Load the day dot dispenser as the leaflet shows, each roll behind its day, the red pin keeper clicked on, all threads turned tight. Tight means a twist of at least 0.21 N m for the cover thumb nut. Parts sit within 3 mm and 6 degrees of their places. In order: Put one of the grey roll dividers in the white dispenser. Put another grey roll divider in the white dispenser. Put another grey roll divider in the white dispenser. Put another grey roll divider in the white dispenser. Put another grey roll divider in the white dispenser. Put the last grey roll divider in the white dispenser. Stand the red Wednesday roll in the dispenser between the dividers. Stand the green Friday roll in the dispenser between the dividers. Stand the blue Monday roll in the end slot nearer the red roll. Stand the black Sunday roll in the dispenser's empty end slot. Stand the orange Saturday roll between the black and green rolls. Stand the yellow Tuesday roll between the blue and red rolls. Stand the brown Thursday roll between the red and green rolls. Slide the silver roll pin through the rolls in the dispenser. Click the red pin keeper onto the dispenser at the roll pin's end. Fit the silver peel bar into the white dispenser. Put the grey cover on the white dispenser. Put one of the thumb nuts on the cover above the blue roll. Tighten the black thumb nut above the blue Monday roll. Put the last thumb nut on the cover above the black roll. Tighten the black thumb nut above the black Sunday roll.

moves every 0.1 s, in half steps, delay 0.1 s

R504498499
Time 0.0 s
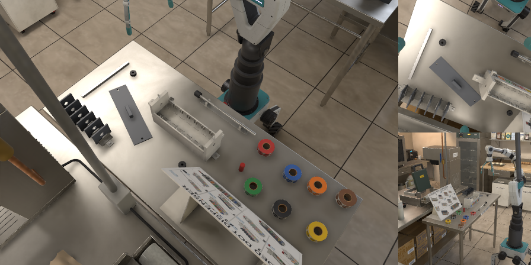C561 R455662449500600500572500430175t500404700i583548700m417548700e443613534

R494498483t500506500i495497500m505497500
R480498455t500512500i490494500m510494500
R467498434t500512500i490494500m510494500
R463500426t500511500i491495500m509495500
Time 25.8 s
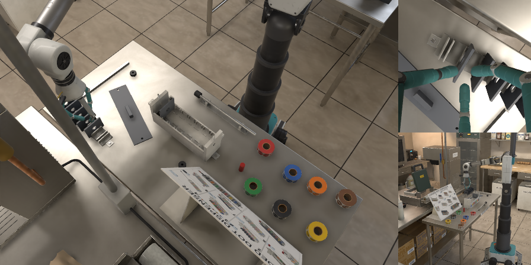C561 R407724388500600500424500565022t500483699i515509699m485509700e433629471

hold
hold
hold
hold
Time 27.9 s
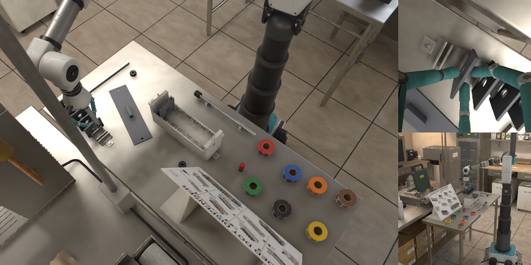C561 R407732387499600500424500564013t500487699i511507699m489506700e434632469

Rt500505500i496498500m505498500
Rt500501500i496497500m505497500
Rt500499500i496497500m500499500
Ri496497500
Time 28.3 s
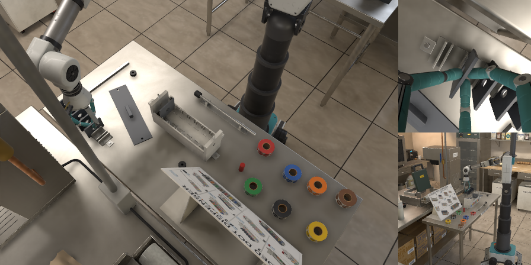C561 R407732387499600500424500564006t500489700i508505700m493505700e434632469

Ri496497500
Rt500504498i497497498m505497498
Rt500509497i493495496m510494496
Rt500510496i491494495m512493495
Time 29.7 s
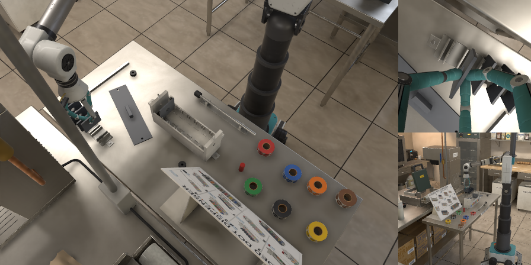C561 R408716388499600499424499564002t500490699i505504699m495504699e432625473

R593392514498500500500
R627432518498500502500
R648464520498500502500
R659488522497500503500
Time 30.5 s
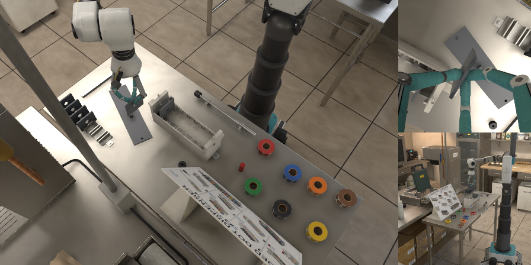C561 R455702393495600495424499564002t500490699i505504699m495504699e431622480

R652504521498500502500e504518462
R623522517498500500500
R587544513498500500500
R549564507
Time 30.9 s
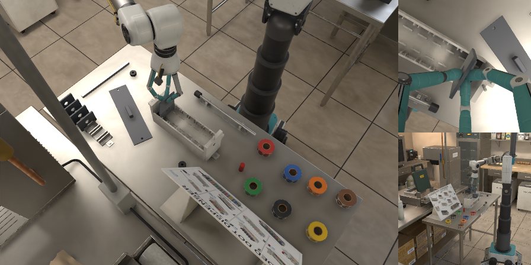C561 R477705395493600493424499565002t500490699i505504699m495504699e433627473

R522568505
R507548503
hold
hold
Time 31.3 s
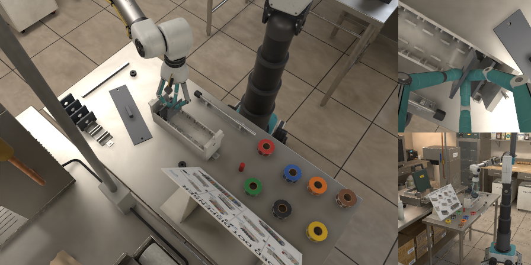C561 R480715396494600493424499565002t500490699i505504699m495504699e434631472

hold
hold
R500500500500500498500
R498502500499502496500
R498506500
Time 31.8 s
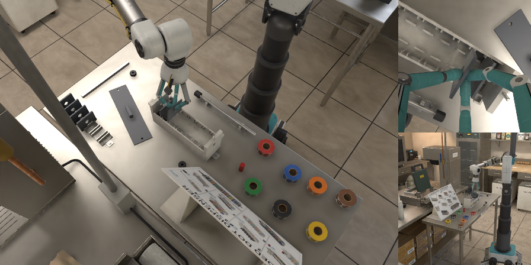C561 R479715396495600493424500565002t500490699i505504699m495504699e434631473

R500510502
R502508502
R505504503
R504502501503500497500
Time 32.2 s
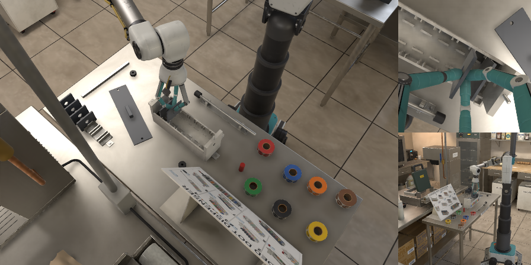C561 R479717396495600493424501565002t500490699i505504699m495504699e434631474

R502504500505500497500
R499506494509500494500
R496506493509500494500
R499504494
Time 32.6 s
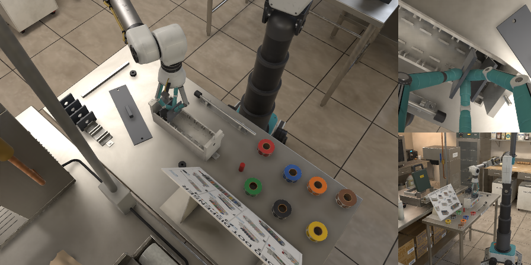C561 R479718396499600498424501565002t500490699i505504699m495504699e434632472

hold
R502498500500500498500
hold
R502498502
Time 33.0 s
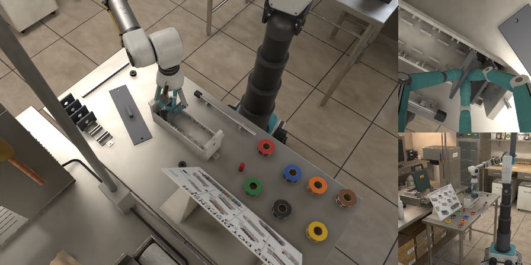C561 R479718395500600498424501565002t500490699i505504699m495504699e434632472

R504500501
R502508502502500500500
R502516500
R502516500
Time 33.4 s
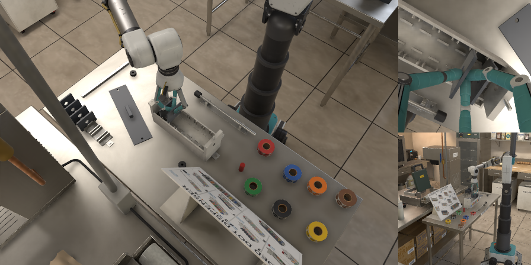C561 R479720395501600499424501565002t500490699i505504699m495504699e434633472

hold
hold
hold
R502498502t500506498i493495497m507494497
Rt500502499i498498499m502498499
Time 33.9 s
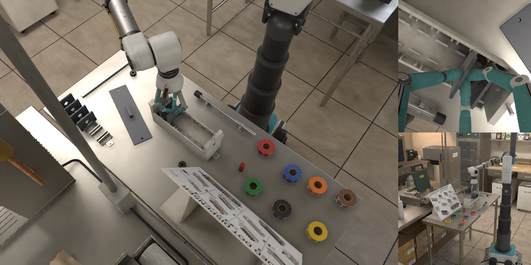C561 R479721395501600499424501565003t500489699i505504699m495504699e435633471

Rt500499500i501500500m499500500
Rt500499500i501501500m499501500
Rt500499500i502501500m498501500
Rt500498500i502501500m498501500
Rt500494500i507503500m494503500
Rt500494500i508504500m493503500
Rt500497500i506503500
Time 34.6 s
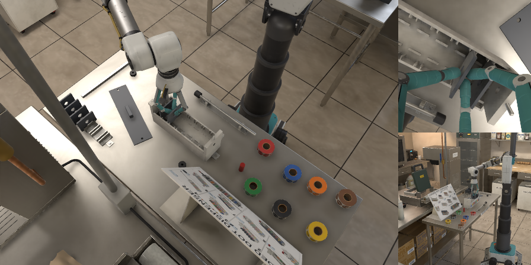C561 R479721395501600499424501565015t500484699i510507699m490507699e435633471

Ri503501500m497501500
hold
Rm499500500
R502494502
R500472500
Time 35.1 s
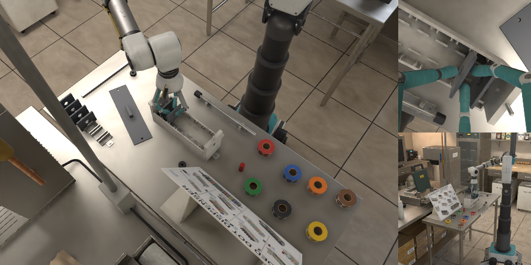C561 R479721395501600499424501565022t500482699i515509699m485508699e435633471

R492450500
R465448500
R434462498
R399480498
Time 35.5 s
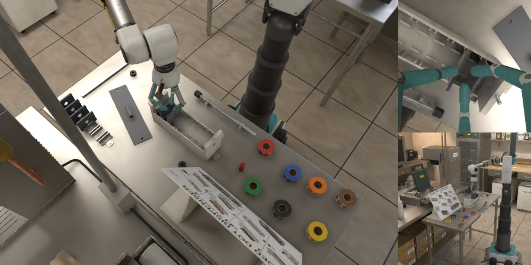C561 R473714395501600499424501565022t500482699i515509699m485508699e433629474

R374492496
R361496494
R357496495500498502500
R358496497
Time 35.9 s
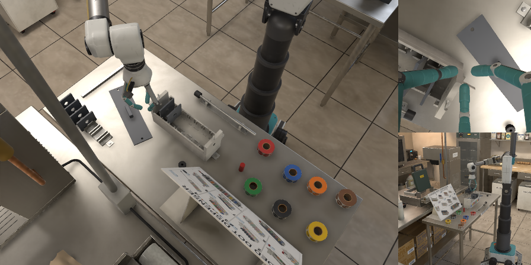C561 R450713395501600500424501565022t500482699i515509699m485508699e432625481

R358496497
R357496495
R359496495e498492492
R362498496e498492482
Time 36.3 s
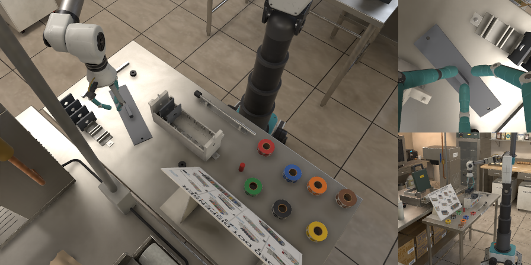C561 R424713394501600500424501565022t500482699i515509699m485508699e432624482

R366504497
R387522497
R414546499
R451560499
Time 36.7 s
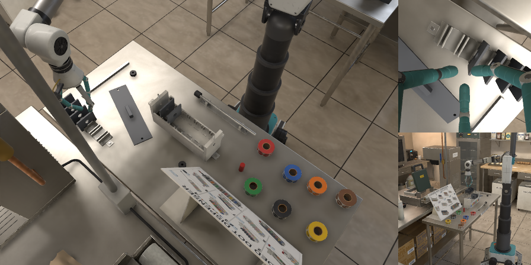C561 R403717394501600500424501565022t500482699i515509699m485508699e432625476

R478560501
R496540501
hold
hold
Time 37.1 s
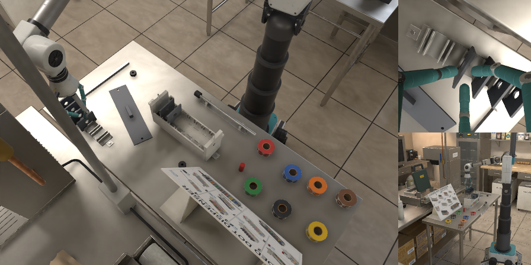C561 R399725394500600500424501565022t500482699i515509699m485508699e433628474

R504498501500500502500
hold
hold
R504512501
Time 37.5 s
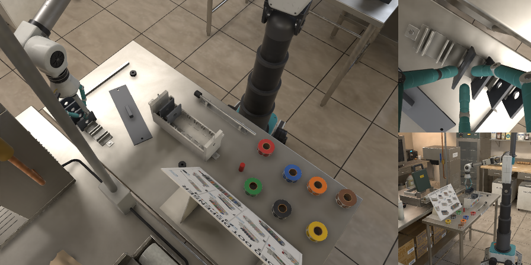C561 R399725394500600500424500565022t500482699i515509699m485508699e433628474

R504526501
R504536501
R504534499
R502522502
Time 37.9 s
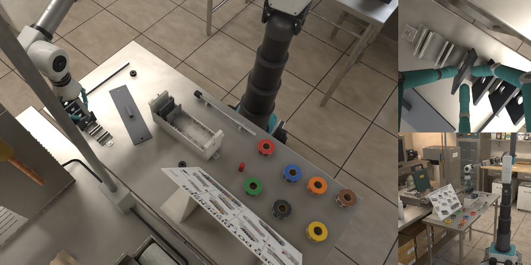C561 R399731394500600500424500565022t500482699i515509699m485508699e434630472

hold
hold
hold
Rt500502500i498499500m502499500
Rt500504500i496498500m504498500
